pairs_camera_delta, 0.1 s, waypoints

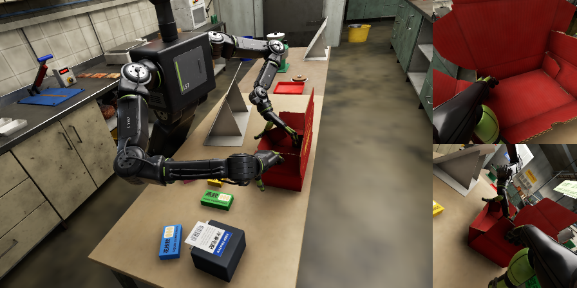R 166 100 819, 39 63 67, 39 -78 50, 87, tips 15 -4 124, 21 98 126, 4 98 125, -13 98 121, -27 98 106. L 249 -1 1061, -12 98 14, -91 -16 38, 96, tips 15 36 106, 21 -130 107, 4 -130 109, -12 -132 104, -31 -127 81. Base. Camera 1455, -14 -82 -56

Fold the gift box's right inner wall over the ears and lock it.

R: position x=+0 y=+0 z=+0 rotation rx=-0.5 ry=+0.3 rz=+0.3 grip=-1 thumb thumb_x=+0 thumb_y=+1 thumb_z=+0 index index_x=+0 index_y=+1 index_z=+0 middle middle_x=+0 middle_y=+0 middle_z=+0 ring ring_x=+0 ring_y=-1 ring_z=+0 little little_x=+0 little_y=+0 little_z=+0 | L: position x=+6 y=-2 z=+1 rotation rx=+0.2 ry=-0.6 rz=+0.6 thumb thumb_x=+0 thumb_y=+0 thumb_z=+0 index index_x=+0 index_y=+19 index_z=+15 middle middle_x=+0 middle_y=+20 middle_z=+15 ring ring_x=+0 ring_y=+21 ring_z=+15 little little_x=+3 little_y=+16 little_z=+17 | base forward=+0 left=+0 turn_left=+0.0
